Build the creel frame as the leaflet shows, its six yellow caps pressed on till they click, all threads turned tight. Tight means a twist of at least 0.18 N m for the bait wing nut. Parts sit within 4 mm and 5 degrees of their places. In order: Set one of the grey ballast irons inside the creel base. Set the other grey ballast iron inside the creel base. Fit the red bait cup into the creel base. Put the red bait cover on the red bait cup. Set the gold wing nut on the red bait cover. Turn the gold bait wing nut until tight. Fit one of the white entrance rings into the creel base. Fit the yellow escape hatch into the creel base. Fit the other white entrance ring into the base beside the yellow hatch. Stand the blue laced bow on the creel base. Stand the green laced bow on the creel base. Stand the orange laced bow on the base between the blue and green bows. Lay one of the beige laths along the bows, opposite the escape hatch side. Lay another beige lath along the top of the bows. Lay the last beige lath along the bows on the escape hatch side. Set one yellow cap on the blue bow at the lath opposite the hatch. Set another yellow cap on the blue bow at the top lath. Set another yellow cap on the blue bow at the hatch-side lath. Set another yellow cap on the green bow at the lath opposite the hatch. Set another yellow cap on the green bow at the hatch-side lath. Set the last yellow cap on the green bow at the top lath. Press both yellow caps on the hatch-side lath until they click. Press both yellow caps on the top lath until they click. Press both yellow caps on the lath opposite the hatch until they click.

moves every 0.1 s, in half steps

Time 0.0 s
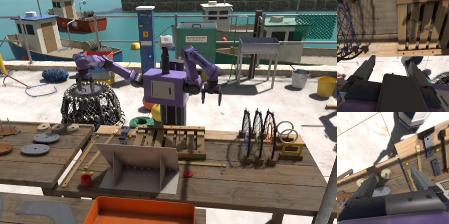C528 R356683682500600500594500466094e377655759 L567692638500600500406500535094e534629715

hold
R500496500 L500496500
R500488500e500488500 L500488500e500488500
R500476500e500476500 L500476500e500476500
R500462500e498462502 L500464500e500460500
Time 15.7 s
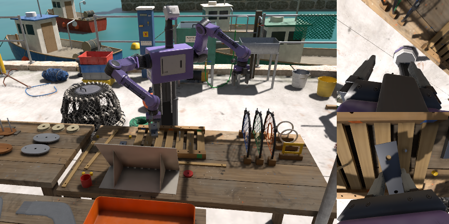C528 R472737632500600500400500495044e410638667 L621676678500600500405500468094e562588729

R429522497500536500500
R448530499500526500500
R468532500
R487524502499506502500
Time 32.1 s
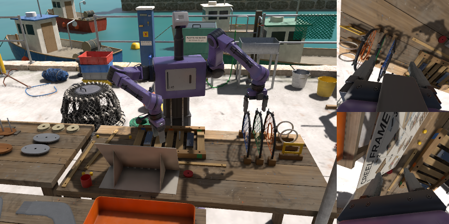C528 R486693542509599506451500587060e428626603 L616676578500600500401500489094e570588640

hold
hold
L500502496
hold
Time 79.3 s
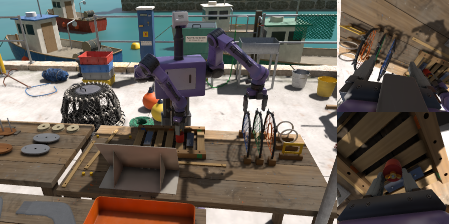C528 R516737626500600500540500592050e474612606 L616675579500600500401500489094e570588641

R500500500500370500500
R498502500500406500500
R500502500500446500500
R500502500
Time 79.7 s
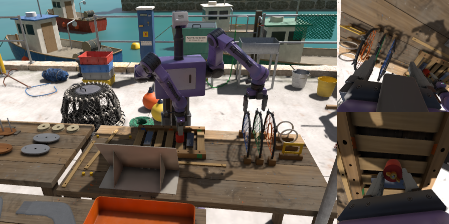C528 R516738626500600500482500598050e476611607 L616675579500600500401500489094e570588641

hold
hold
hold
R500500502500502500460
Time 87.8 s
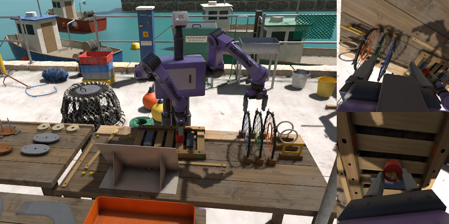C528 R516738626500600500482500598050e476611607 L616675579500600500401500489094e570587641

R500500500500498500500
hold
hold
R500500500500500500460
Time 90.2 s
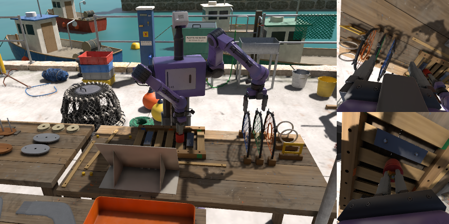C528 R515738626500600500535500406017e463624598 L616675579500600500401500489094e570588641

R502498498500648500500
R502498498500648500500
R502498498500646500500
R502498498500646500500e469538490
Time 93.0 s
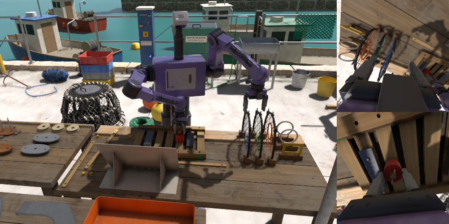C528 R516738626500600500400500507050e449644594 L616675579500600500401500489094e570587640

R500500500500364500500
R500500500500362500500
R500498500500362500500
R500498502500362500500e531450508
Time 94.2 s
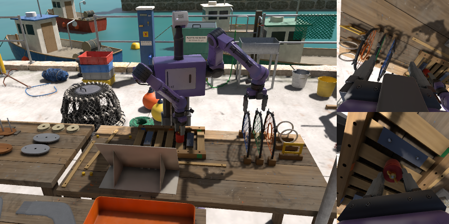C528 R516738626501600500564499424050e464623598 L616675579500600500401500489094e570587640

R500500500500364502500
R500498500500364500500e534466522
R500498500500364500500
R498498500500362500500
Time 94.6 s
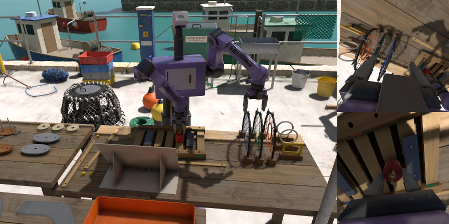C528 R516738626500600500600500490050e469618601 L616675579500600500401500489094e570587640

R500500500500362500500
R500500500500362500500
R500500500500362502500
R500500500500362502500
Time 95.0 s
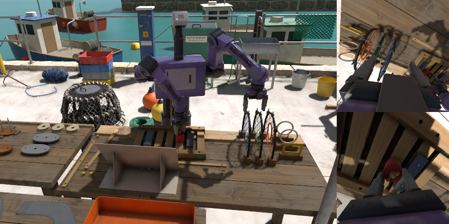C528 R516738626500600500577500563050e473614604 L616675579500600500401500489094e570587641

R500500500500362500500
R500500500500364500500
R500500500500364500500e518484516
R500500500500370500500
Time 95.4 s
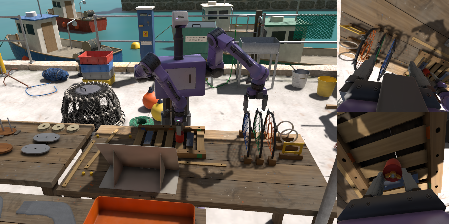C528 R516738626500600500511500599050e475612606 L616675579500600500401500489094e570587641

R500500502500406500500
R500498500500448500500
hold
hold
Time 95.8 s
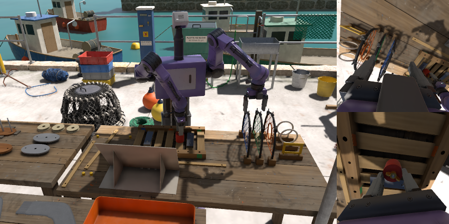C528 R516738626500600500479500598050e477611607 L616675579500600500401500489094e570588641

hold
hold
R500500500500500500460
R500500500500500500460
R500500500500500500465
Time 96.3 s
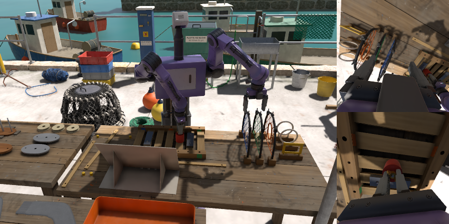C528 R516738626500600500479500598017e477611607 L616675579500600500401500489094e570588641

hold
R498500498500524500500
R498500498500566500500
R498500498500608500500
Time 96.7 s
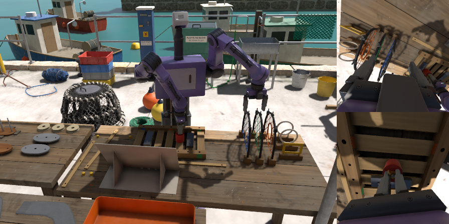C528 R516738626500600500490500599017e476611607 L616675579500600500401500489094e570588641

R498500498500632500500e489508491
R498500500500640500500
R500500500500642500500
R500500500500642500500
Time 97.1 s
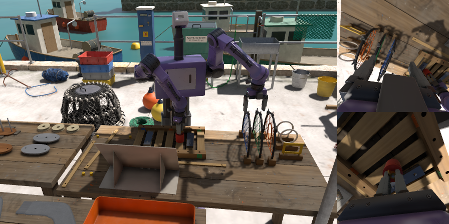C528 R516738626500600500561500579017e474613605 L616675579500600500401500489094e570587641

R500500500500642500500
R500500500500640500500
R500500500500642500500
R500500500500642500500e476524483
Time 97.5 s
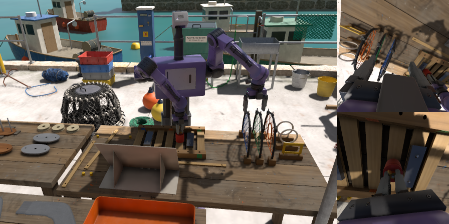C528 R516738626500600500599500511017e470616602 L616675579500600500401500489094e570587641

R500500500500642500500
R500500500500642498500
R502500500500640498500
R502500500500642498500e472528485
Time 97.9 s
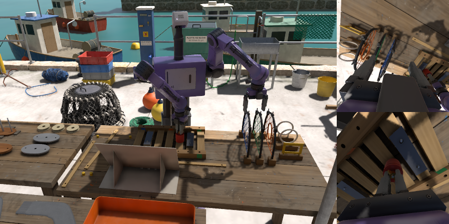C528 R515738626500600500577500436017e466621599 L616675579500600500401500489094e570587641

R502500500500640498500
R502500500500642498500
R502500500500642500500
R502500500500642500500
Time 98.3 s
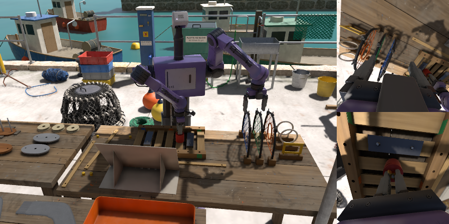C528 R515738626500600500508500400017e461626597 L616675579500600500401500489094e570587641

R502500498500640500500
R502500498500640500500
R502500498500642500500
R502498498498642500500
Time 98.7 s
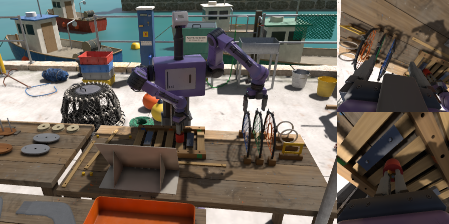C528 R515738627500600500434500425017e456633595 L616675579500600500401500489094e570587641

R502498498498642500500e469542492
R502498498498618500500
R502498498500576500500
hold
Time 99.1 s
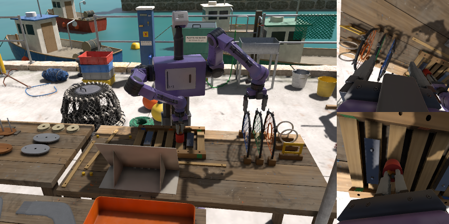C528 R515738626500600500401500483017e451640594 L616675579500600500401500489094e570587640

R500498498500512500500
hold
hold
R500498498500502500533 L500500500500500500460
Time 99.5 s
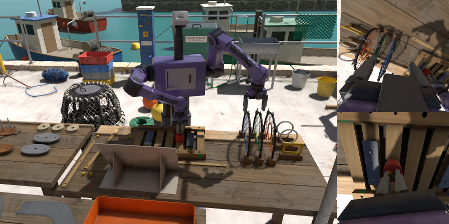C528 R515738626500600500401500487017e451640594 L616675579500600500401500489094e570587640

L500500500500500500460
L500500500500500500465
hold
R500494500 L506502503500498500500
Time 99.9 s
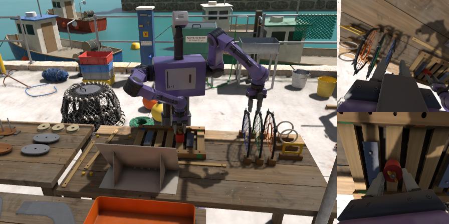C528 R516738626500600500401500488050e451640594 L616675579500600500401500489039e570587640

R498464498 L529512511500484500500
R491432487 L558522521500468500500
R475416455 L583532529500456500500
R458420423 L593536535500452500500e541518474
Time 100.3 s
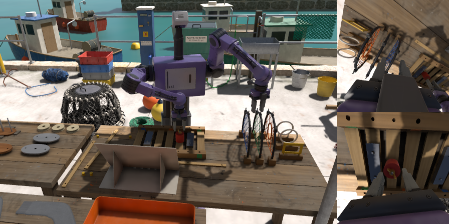C528 R514729624500600500401500488050e446635595 L623678581500600500403500475039e574588639

R445430397 L597538535500450500500e543522473
R438434388 L595538535500450500500
R435434384 L593536533500450498500
R435434384500502500500 L595538535500450498500
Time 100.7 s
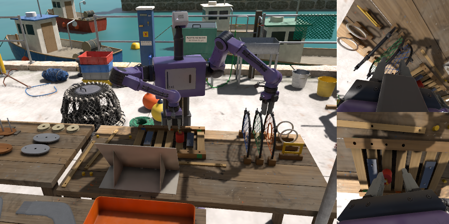C528 R505718606500600500401501488050e429627602 L639684587499600500414499449039e582591634

R434434386 L597538535500450498500
R432434390 L597538535500448498500
R423434395 L597538535500448498500
R414432402 L595538535500450500500e563536481
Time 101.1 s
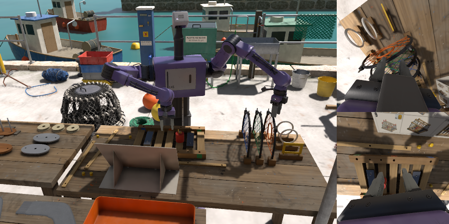C528 R494707588501600500401501489050e417623610 L655691593500600500432500427039e592596631

R403432413 L595538535500450500500e564540483
R396432424 L593542535500450500500e564544485
R388434437 L591546534498450498500e566548487
R383434445 L587552532498450498500
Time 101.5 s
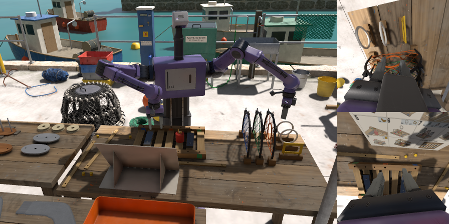C528 R478696575501600500401501489050e408622618 L670698598499600500456500410039e603603628

R379434448 L585558530498450498500
R377432448 L577564527500452498500
R379434450 L560570521500464498500
R383436451 L539568514500476498500
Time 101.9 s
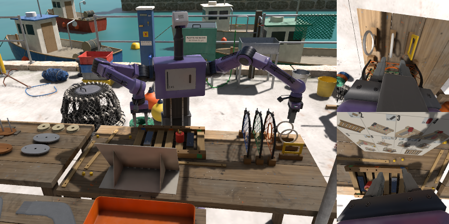C528 R458685566501600500401501489050e400622627 L683708603500600500481500402039e614613627

R394444456 L517550506
R409452464500502502500
R440470477 L500506500
hold
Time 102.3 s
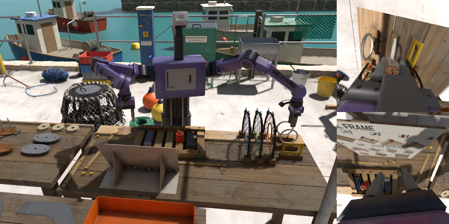C528 R443676560501600500401501489050e398621631 L685714604500600500486500401039e617617627

hold
hold
hold
hold
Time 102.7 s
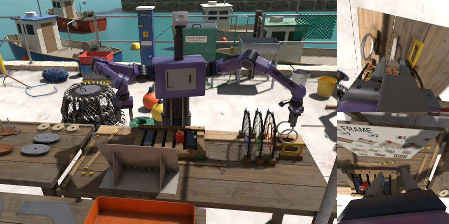C528 R442676559501600500401501490050e398621632 L686714604500600500486500401039e617617627

L498526500500498500500
L498554500
L500576502500496502500
L502574500
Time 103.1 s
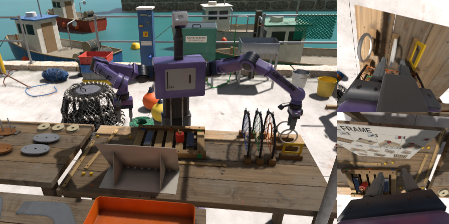C528 R441676559501600500401501490050e398621631 L685720604500600500487500401039e618620626

L502552500
hold
hold
hold
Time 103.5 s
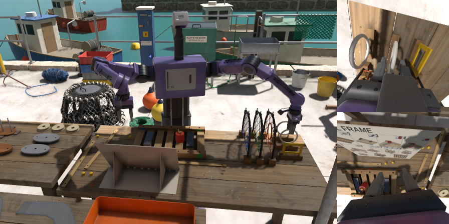C528 R442676559500600500401500490050e398621631 L686727604499600500488500401039e620624626

hold
L500500500
L500500500500498500462
Le495504493
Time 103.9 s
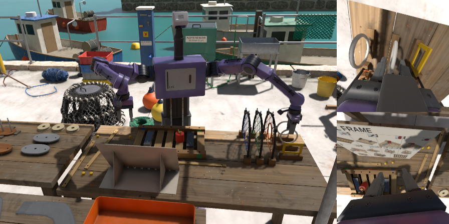C528 R442676559500600500401500490050e398621631 L685727604499600500488500401034e620624626

hold
hold
hold
hold
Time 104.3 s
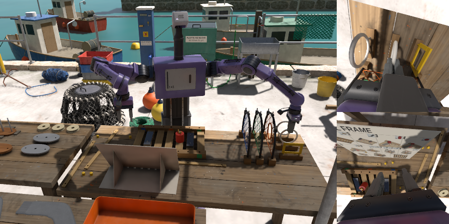C528 R441676559500600500401500490050e398621631 L685727604499600500489500401009e619625625

L500488500
L500464500
L500440500
L500426500
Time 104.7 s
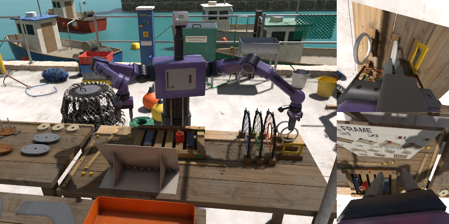C528 R442676559500600500401500490050e398621631 L685721604500600500489500401009e618622625

L498414496
L495404489500498500500
L490390479500496500500
L485378468500494500500e463452508
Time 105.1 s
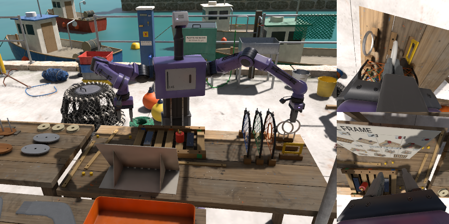C528 R442676559500600500401500490050e398621631 L685705602500600499490499400009e615613627

L482368462502492500500
L481364458502490500500
L483362458500490500500
L483362458500490500500
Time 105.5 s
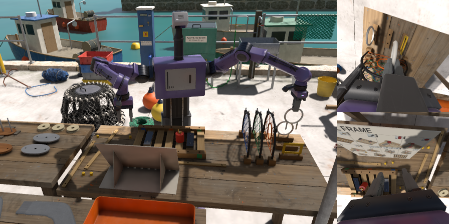C528 R441676559500600500401500490050e398621631 L682683595500600500495500400009e609606629

L482362460500490502500
L478362459500490502500e490476515
L466370458500490502500
L444380458500490500500
